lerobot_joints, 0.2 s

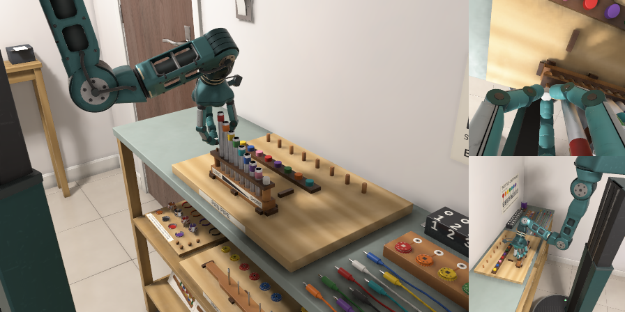R joints 30 1 105 41 -103 100, 377 -88 128, 0 0 -100, -48 -88 0, 9, tips 0 -13 151, 11 6 151, -11 6 150. Torso joints 845. Base. Camera -360 -800 573, 67 60 -44, 65 -76 -5
{"j1.pos": 29.9, "j2.pos": 1.1, "j3.pos": 105.2, "j4.pos": 41.4, "j5.pos": -103.1, "j6.pos": 99.8, "grip.pos": 6, "thumb_x.pos": 0.0, "thumb_y.pos": -13.5, "thumb_z.pos": 151.3, "index_x.pos": 11.1, "index_y.pos": 6.4, "index_z.pos": 150.7, "middle_x.pos": -10.8, "middle_y.pos": 6.2, "middle_z.pos": 150.5, "t1.pos": 845.0, "forward.pos": 0.0, "left.pos": 0.0, "turn_left.pos": 0.0}

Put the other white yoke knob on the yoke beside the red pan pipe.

{"j1.pos": 30.1, "j2.pos": 0.9, "j3.pos": 103.3, "j4.pos": 41.1, "j5.pos": -101.5, "j6.pos": 98.2, "grip.pos": 0, "thumb_x.pos": 0.0, "thumb_y.pos": -2.8, "thumb_z.pos": 146.1, "index_x.pos": -1.9, "index_y.pos": 0.4, "index_z.pos": 143.7, "middle_x.pos": 2.2, "middle_y.pos": -0.8, "middle_z.pos": 143.5, "t1.pos": 845.0, "forward.pos": 0.0, "left.pos": 0.0, "turn_left.pos": 0.0}
